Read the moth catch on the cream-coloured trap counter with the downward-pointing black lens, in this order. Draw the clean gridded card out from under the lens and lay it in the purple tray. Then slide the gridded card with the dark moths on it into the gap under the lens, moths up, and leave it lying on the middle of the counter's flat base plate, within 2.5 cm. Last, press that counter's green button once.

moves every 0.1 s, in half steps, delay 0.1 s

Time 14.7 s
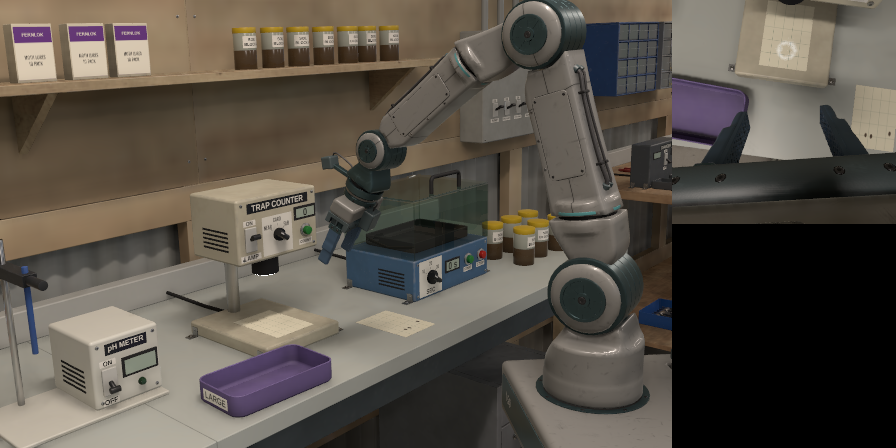C513 R489600607458584535559496580070e569499541

R436568540510524521500
R441570540508518517500
R445570541506512513500
R452568541503508507500
R458568539501504503500
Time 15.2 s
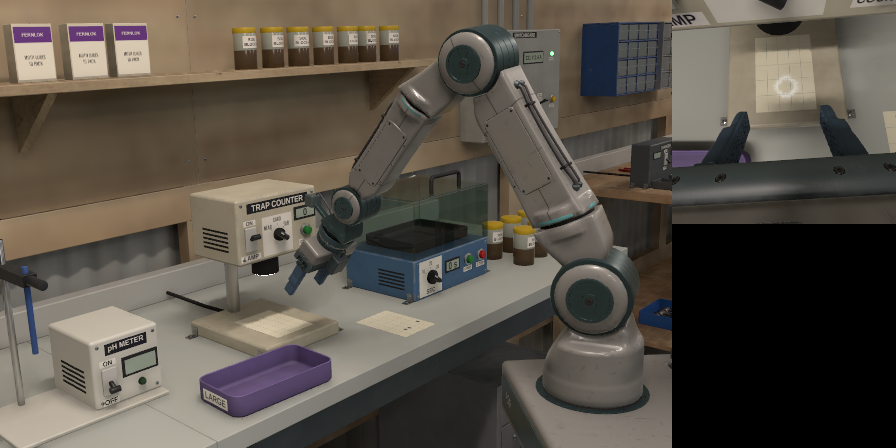C513 R475616617454577544569500572070e547509549

R466558535
R474542526
R486524515
R494510506
R499502502
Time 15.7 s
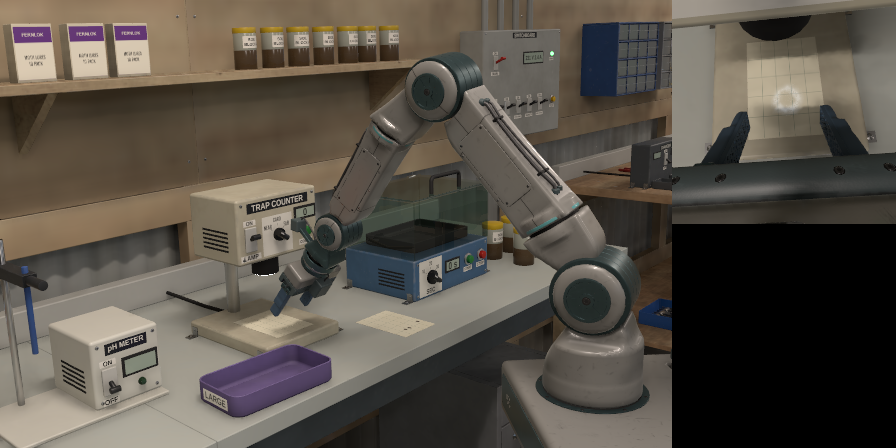C513 R469626623454577545570500572070e539517557

hold
hold
R493506507
R484516518
R476530530
R470538535
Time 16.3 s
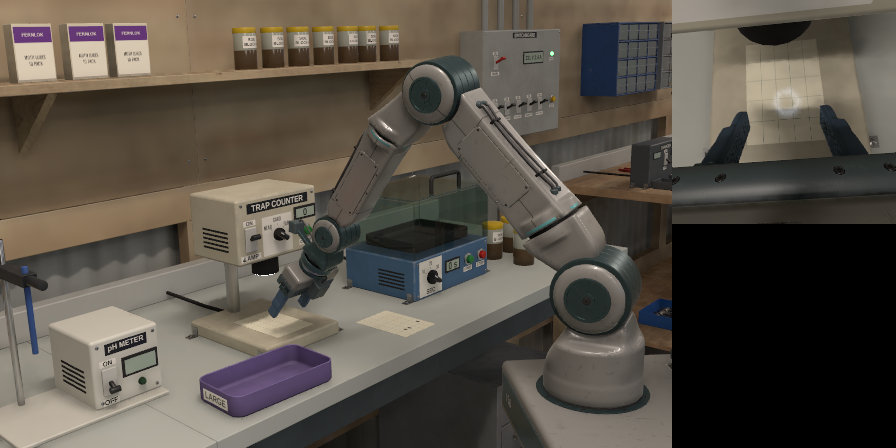C513 R467628625454577545570500572070e536520560

R476538530
R486532515
R504520500
R523508486
R537506479500500500500
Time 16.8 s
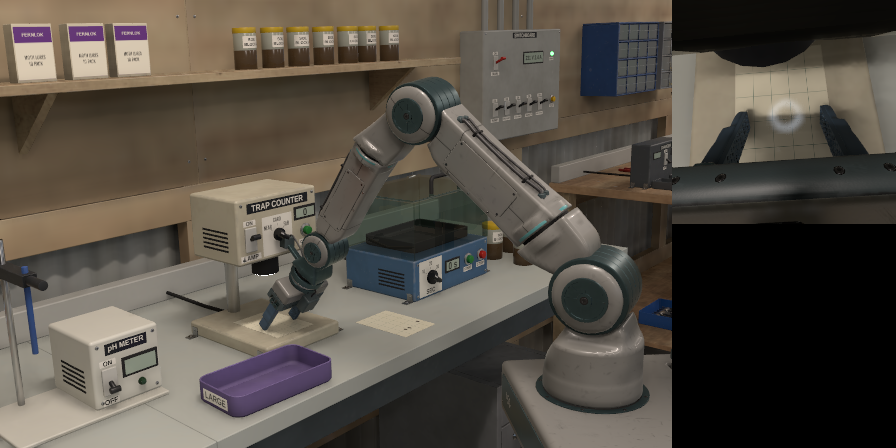C513 R464636629454576545570500572070e533525564

R543506478
R546506477
R544506476
R541504477
R537500479
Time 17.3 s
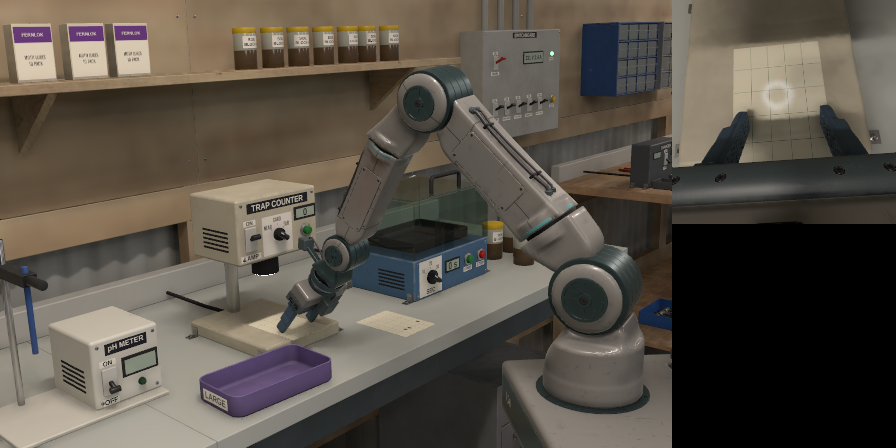C513 R474636624453576545569500572070e538520562

R527492484
R512480493
R503480499
hold
R500498500
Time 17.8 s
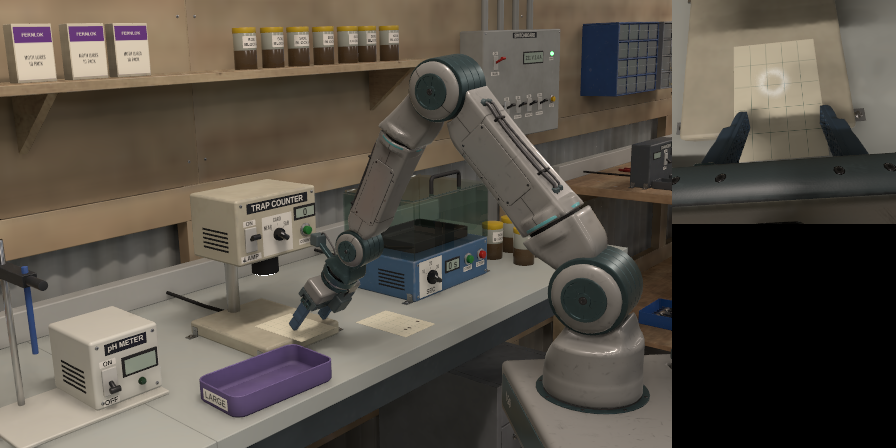C513 R478633622454577545570500572070e542517560

hold
R501500498500500500540
R502500497
R505500492
R506500487
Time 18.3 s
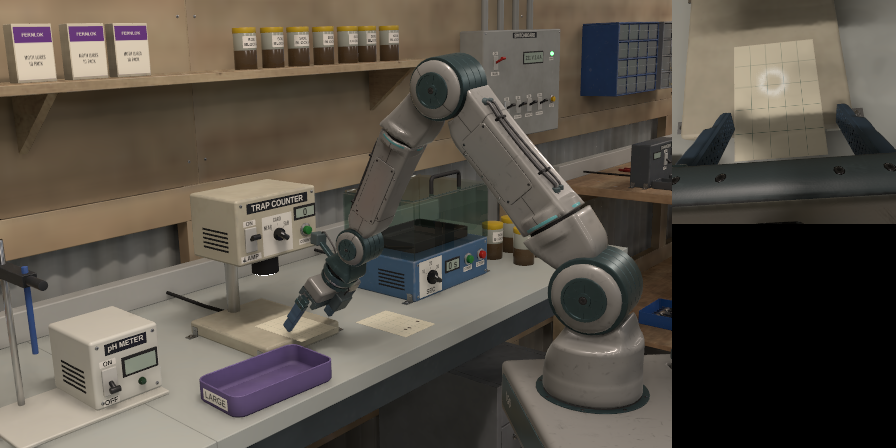C513 R479633621454577545570500572110e542517560

R507502485
R506504487500498500500
R508504488
R505506492
R502512494
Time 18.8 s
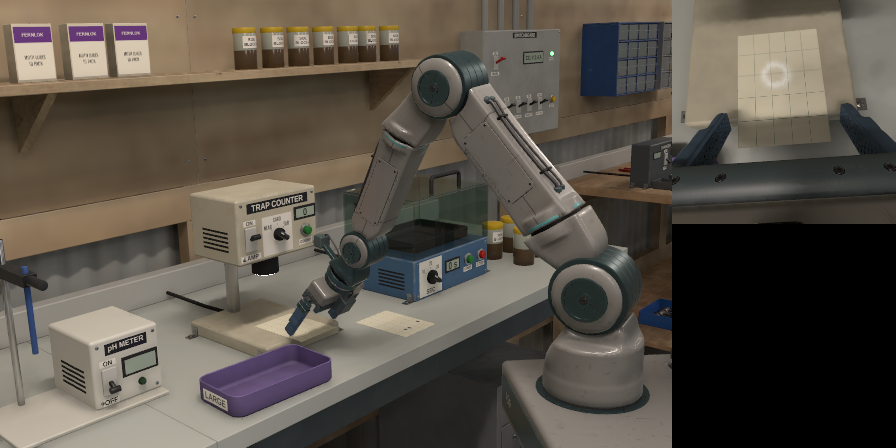C513 R481633618453576544569500572110e542516559

R501518498
R502520501
R500514500
hold
R501500498
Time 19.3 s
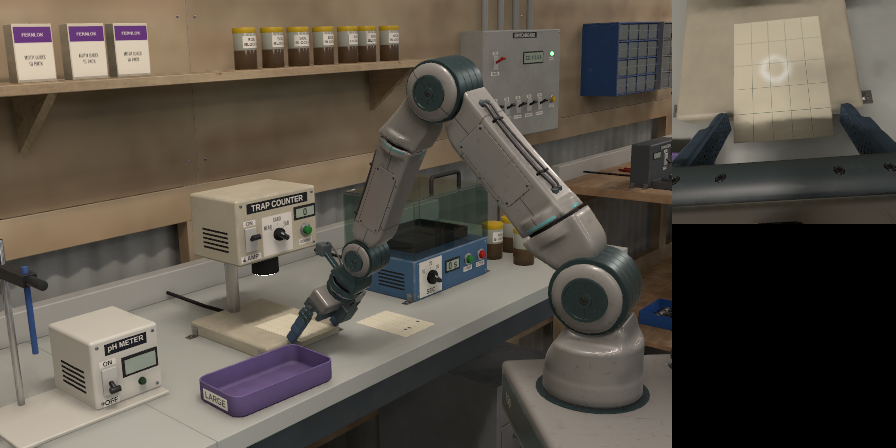C513 R481637618453577544569500572110e540518560

hold
R500500500500500500467
hold
hold
hold
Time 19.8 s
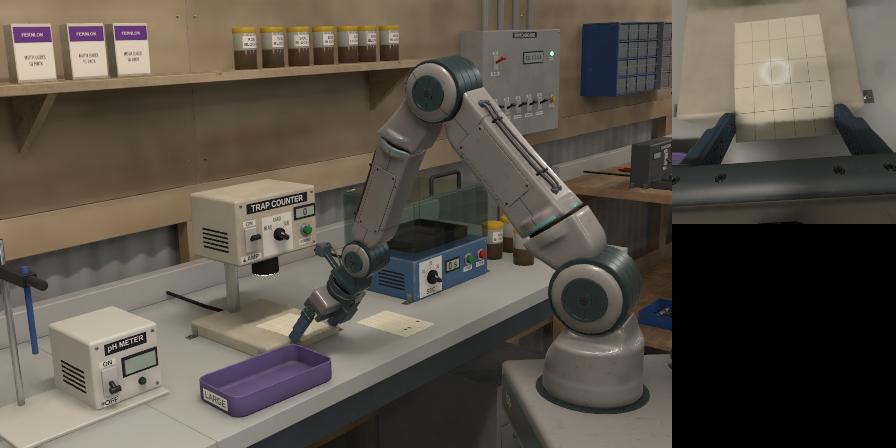C513 R481637618453577544569500572078e540518560

hold
R500490500
R503476499
R511466490
R521462478
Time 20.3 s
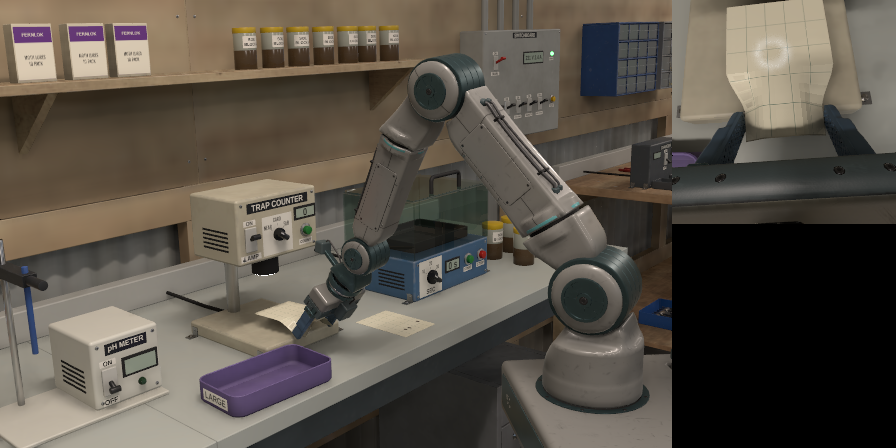C513 R481634617453576544569500572078e543515558

R524466475
R521474478
R513486487
hold
hold
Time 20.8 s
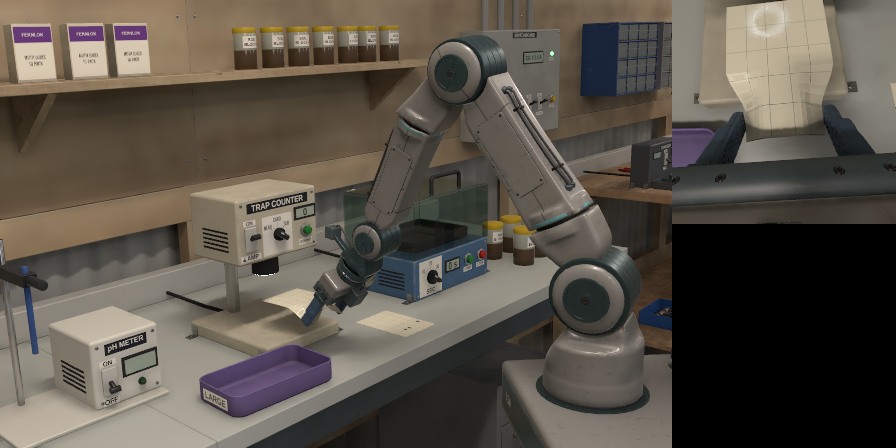C513 R486627612453576544569500572078e548510553

hold
R497500493501492498500
R493498488500484496500
R490496482499476494500
R486496477499468494500
R487496472499464494500
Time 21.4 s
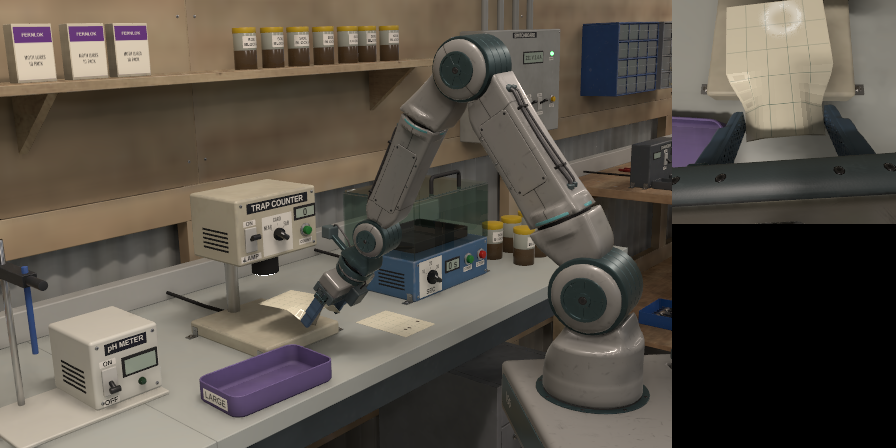C513 R484627609450578538558498581078e553509557

R485496471499462494500
R484494470499462494500
R485494471499462494500
R485494471499462494500
R486494470500462493500
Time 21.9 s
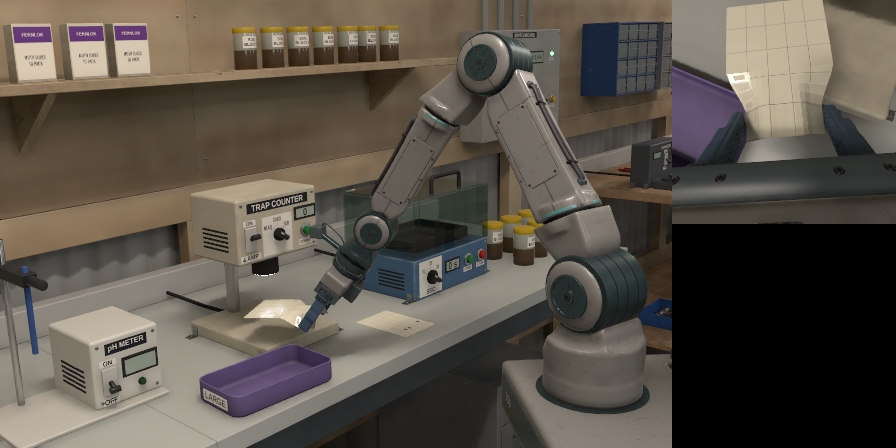C513 R481626602445582519527495596078e565511571

R486494470500462493500
R486494470499462494500
R487494472499462494500
R487494472499462494500
R488494471499462494500e529548562
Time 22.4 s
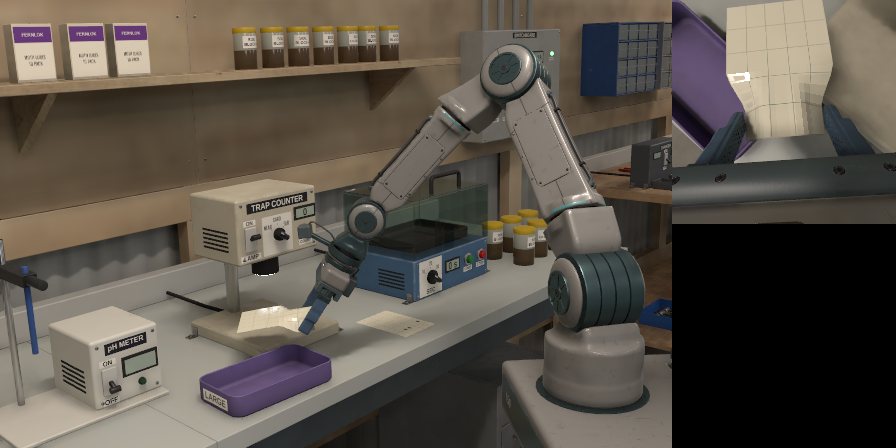C513 R477625593448586499488494599078e575519587

R488496471499462494500e521550556
R490496472499462494500e510548547
R489496469500462493500e502544542
R491496470500462493500
R490496472500462493500
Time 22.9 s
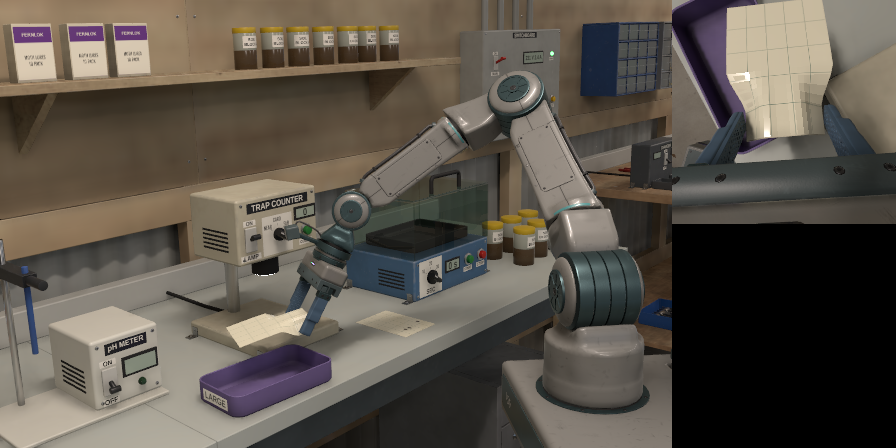C513 R475624586457588483457496590078e578531599

R490498475499464494500
R492498476499468494500
R494498480499474494500
R495496485500482496500
R497498493501492498500
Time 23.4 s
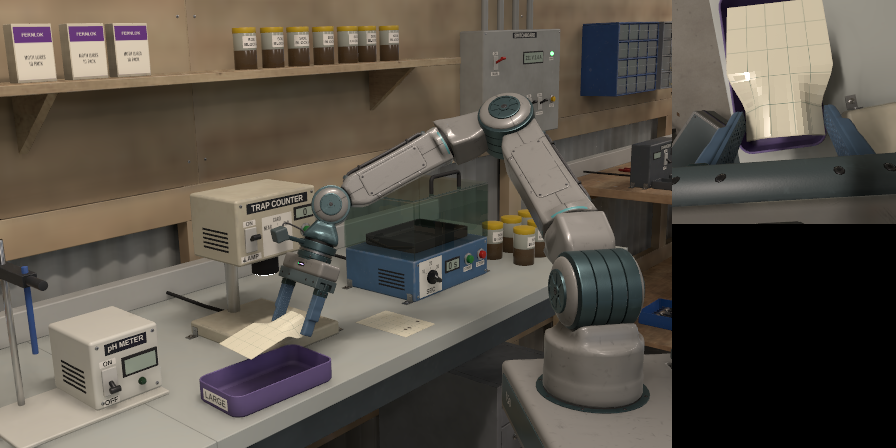C513 R473623580468590472433500574078e573539604

hold
hold
R498508496503500495500
R495518490508498491500
R492524487512498489500
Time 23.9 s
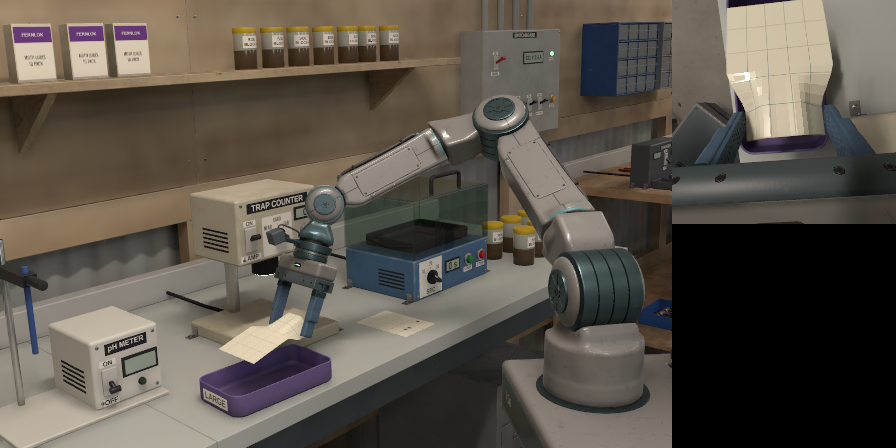C513 R472625578472592474431500572078e570538602

R492526487513500487500
R492524487514500485500
R493524486513500484500
R493522488510500488500
R495518492508500491500
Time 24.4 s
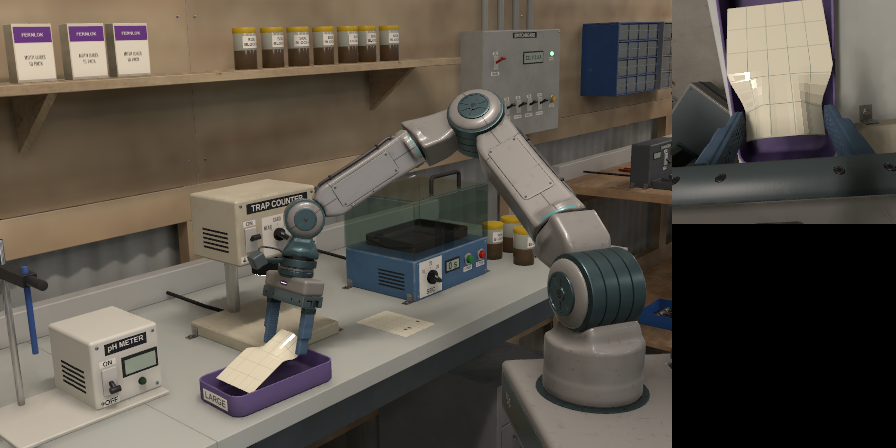C513 R470631575484597484431500572078e558535596

R498508496506500494500
hold
hold
hold
R500500500500500500532
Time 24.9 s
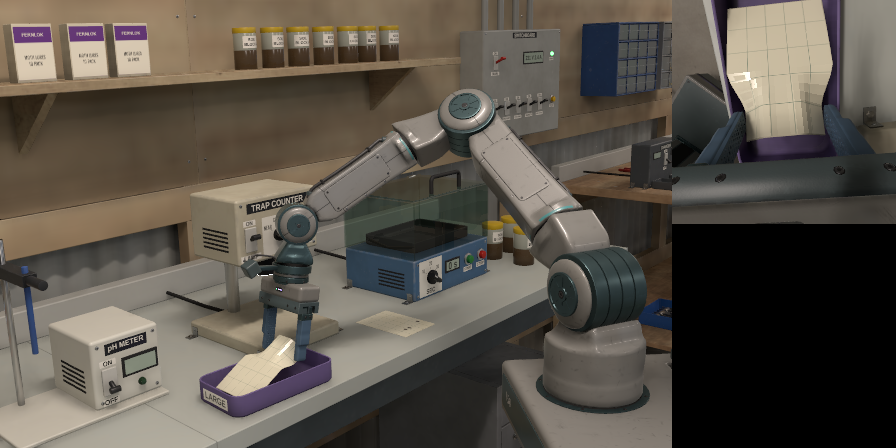C513 R470632575486598487431500572078e555535594

hold
hold
hold
hold
hold
R511492509501506503461
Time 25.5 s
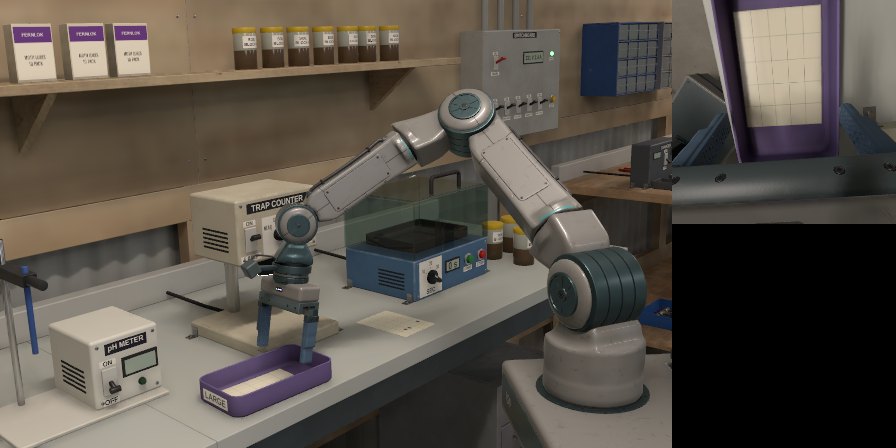C513 R469632575486598487431500572110e555535594

R522480521500514504500
R533468533500522507500e554470497
R541464543501530510500
R544472550500534512500
R547484552500534512500
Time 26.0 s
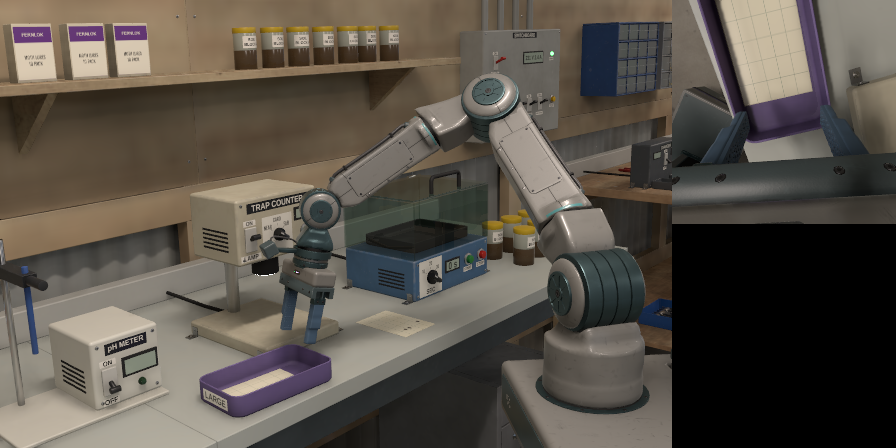C513 R479625585475597492451495587071e569526593

R547494552501534510500
R548498550501534510500
R548500550501534510500
R548500550500534512500
R547500552500534512500
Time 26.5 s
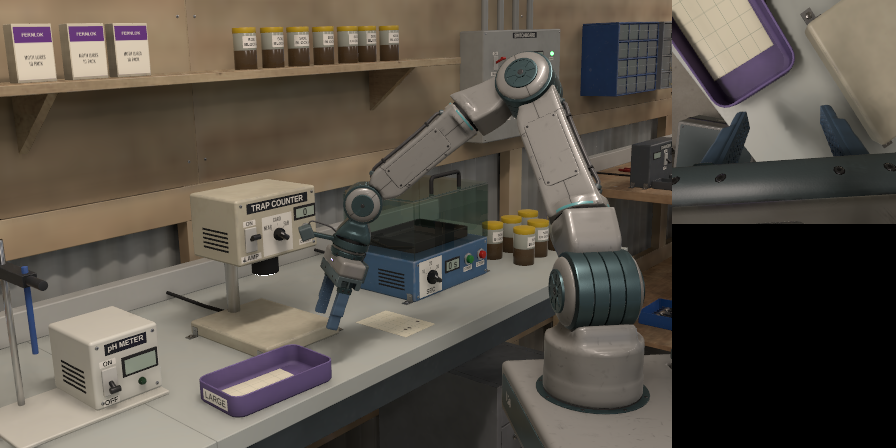C513 R491625598465594501479492597071e582519587

R549498553501536510500
R550498551501536510500
R548500550501534510500
R549500553500534512500
R549500553500534512500
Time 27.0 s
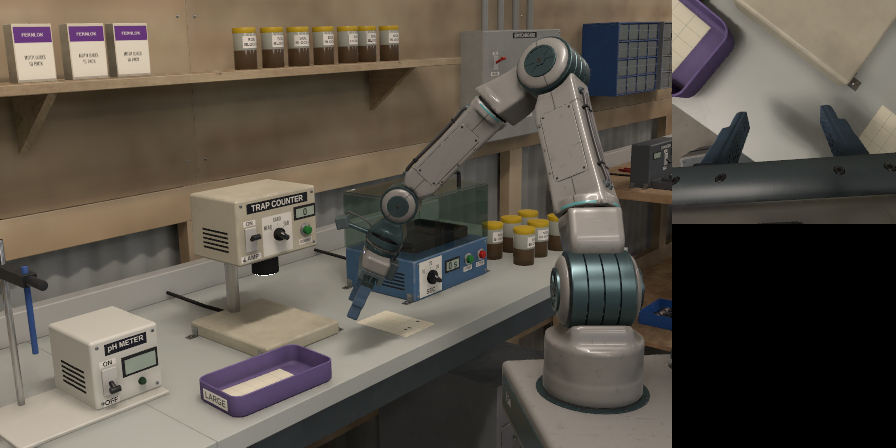C513 R504625612458590513512491599071e590513581

R552498553501534510500
R550500551501534510500
R550500551501536510500
R552502553501536510500
R552510553501534510500
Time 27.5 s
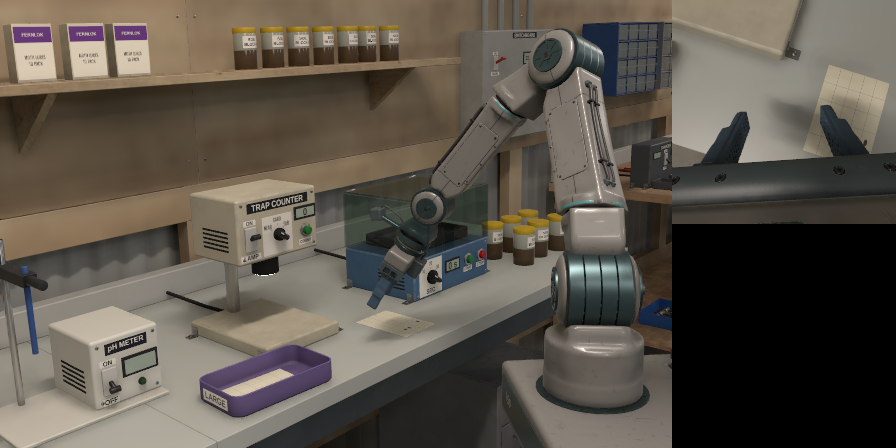C513 R517624626456585527544494590071e592510576

R550520551500534512500
R548530550499532509500
R546534544500530507500
R535530534500524507500
R524520522501516506500
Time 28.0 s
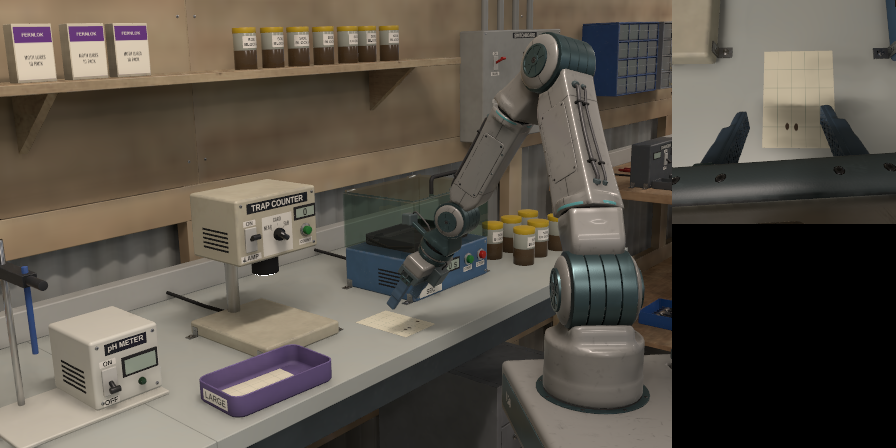C513 R529631638457581539567499574071e589512579

R514510511501510503500
hold
hold
hold
R490512512
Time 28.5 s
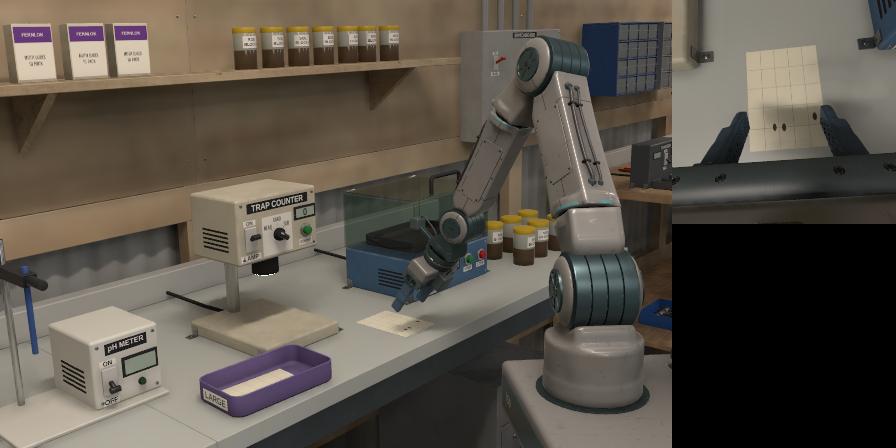C513 R531633640458581541570500571071e587512579

R475526527
R463540538500498500500
R462544540
R472540529
R486532515
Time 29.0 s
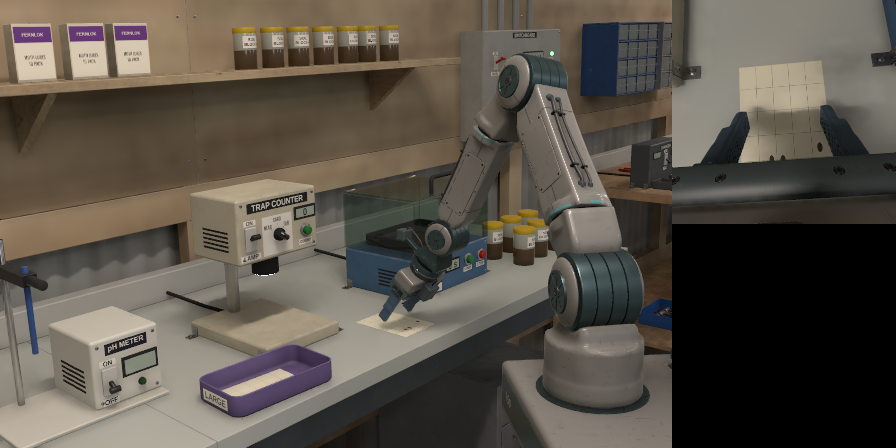C513 R523642648457581541569500572071e579521589

R508520495
R521510478
R533508467
R537508462
R539508461
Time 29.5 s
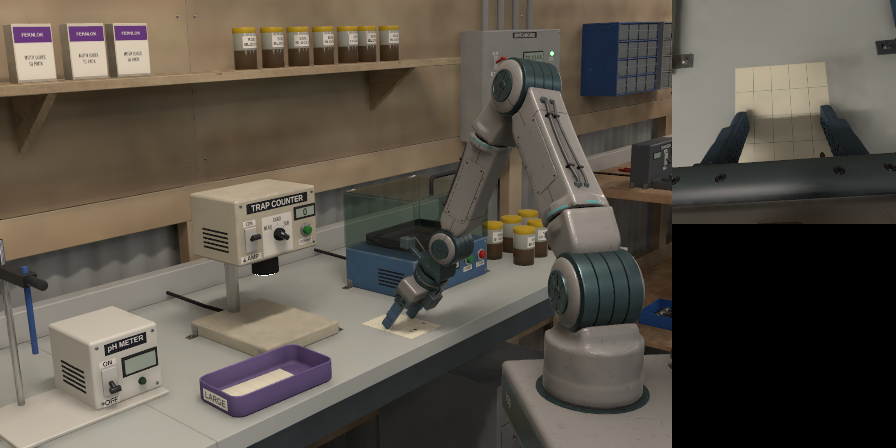C513 R528644644457580542569499572071e580520588

R538508460
R538508460e507486485
R538508460e504488486
R538508460e510488488
R539508461497502498500e516490489
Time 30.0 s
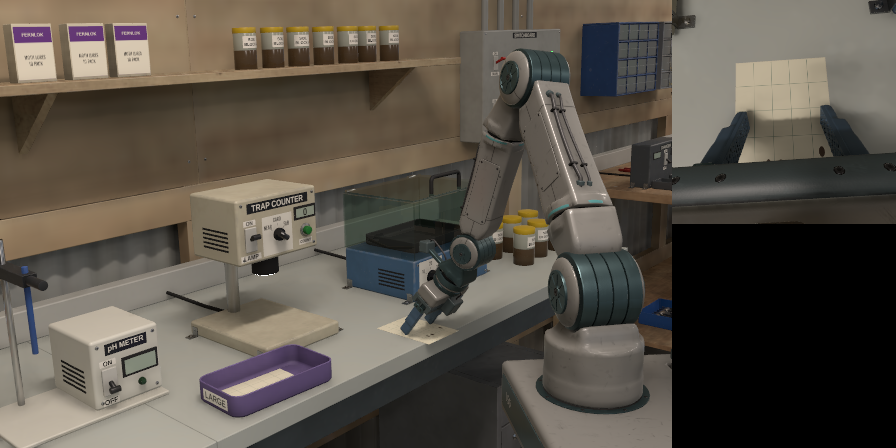C513 R536644635457580542569499572071e582516584

R538506463e516490489
R533502467e516488486
R523490479
R508478491
R501482498
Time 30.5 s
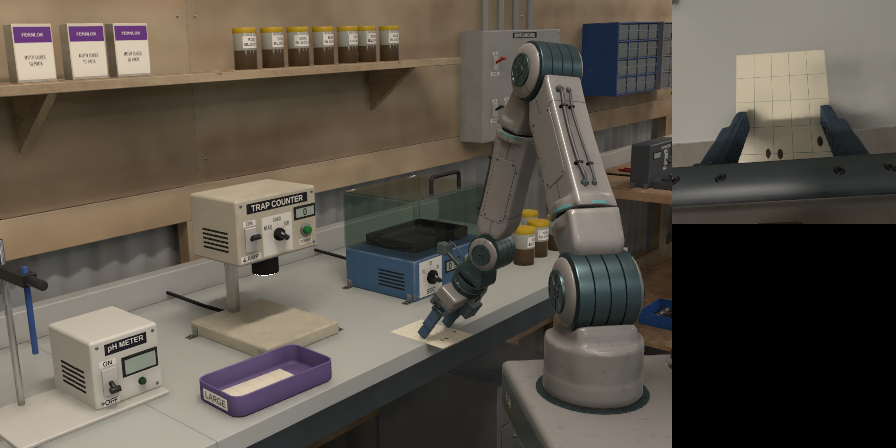C513 R543642629458581542570500571071e586513580

hold
R500500500
hold
R501498498500500500539
R507500493
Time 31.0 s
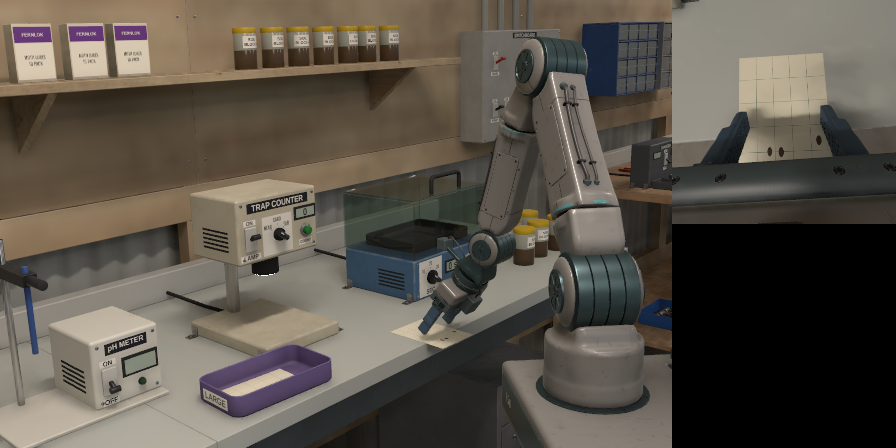C513 R543641628458581541570500572088e587512579

R514500485500502500500
R519500481
R517500480500502500500
R517504480
R515504484500502500500
